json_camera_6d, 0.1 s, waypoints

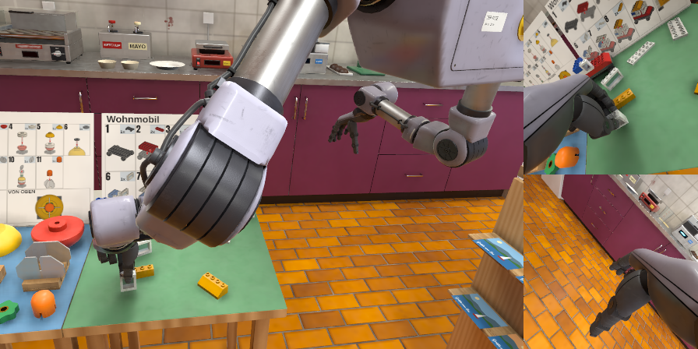R 282 -104 1306, -7 90 43, -52 -40 76, 96, tips 15 -12 123, 26 105 124, 5 106 125, -16 106 122, -40 102 103. L -277 204 790, -7 90 43, 37 42 -83, 9, tips 14 -35 124, 21 -59 125, 5 -59 125, -11 -40 58, -27 -38 54. Base. Camera 597, 7 -90 -43
{"right": {"position": [0.282, -0.104, 1.306], "rotation": [-0.854, 0.167, -0.493, -0.516, -0.403, 0.756], "gripper": 0.096, "thumb": [0.015, -0.012, 0.123], "index": [0.026, 0.105, 0.124], "middle": [0.005, 0.106, 0.125], "ring": [-0.016, 0.106, 0.122], "little": [-0.040, 0.102, 0.103]}, "left": {"position": [-0.277, 0.204, 0.790], "rotation": [0.928, -0.098, 0.361, 0.367, 0.422, -0.829], "gripper": 0.009, "thumb": [0.014, -0.035, 0.124], "index": [0.021, -0.059, 0.125], "middle": [0.005, -0.059, 0.125], "ring": [-0.011, -0.040, 0.058], "little": [-0.027, -0.038, 0.054]}, "base": [0.000, 0.000, 0.000]}

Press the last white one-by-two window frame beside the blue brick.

{"right": {"position": [0.283, -0.104, 1.305], "rotation": [-0.854, 0.167, -0.493, -0.515, -0.403, 0.756], "gripper": 0.096, "thumb": [0.015, -0.012, 0.123], "index": [0.026, 0.105, 0.124], "middle": [0.005, 0.106, 0.125], "ring": [-0.016, 0.106, 0.122], "little": [-0.040, 0.102, 0.103]}, "left": {"position": [-0.312, 0.100, 0.840], "rotation": [0.928, -0.098, 0.361, 0.367, 0.422, -0.829], "gripper": 0.000, "thumb": [0.020, -0.071, 0.106], "index": [0.019, -0.038, 0.116], "middle": [0.005, -0.041, 0.115], "ring": [-0.011, -0.041, 0.057], "little": [-0.027, -0.039, 0.052]}, "base": [0.000, 0.000, 0.000]}
